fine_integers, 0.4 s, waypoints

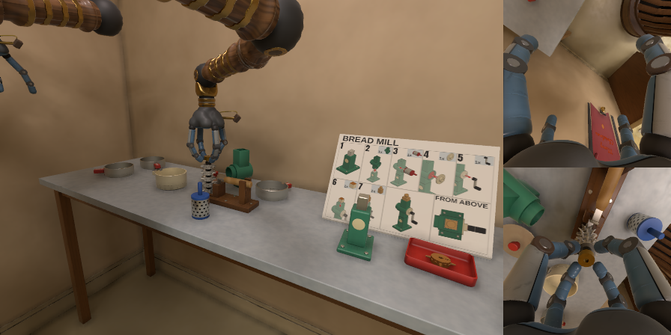R 711 84 165, 0 0 -100, -95 31 0, 39, tips 0 -29 179, 30 0 179, 0 29 179, -29 0 179. L 279 678 389, 0 0 -100, 0 -100 0, 195, tips 0 110 179, 110 0 179, 0 -110 179, -110 0 179. Camera 77 -555 365, 79 55 -26, 58 -82 3
71106,8351,16505,18382,-25459,24,3906,0,-2933,17907,2980,1,17922,-27,2933,17907,-2935,10,17917,27897,67752,38856,31414,-5,-38,19540,0,10968,17886,10966,-1,17887,-4,-10981,17880,-10983,0,17879

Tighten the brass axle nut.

71170,8435,16601,26613,-16763,-13,3358,0,-2433,17907,2380,1,17922,-26,2433,17907,-2335,10,17917,27921,67758,38871,31424,-7,-21,19540,0,10968,17886,10967,-1,17887,-4,-10981,17880,-10983,0,17879
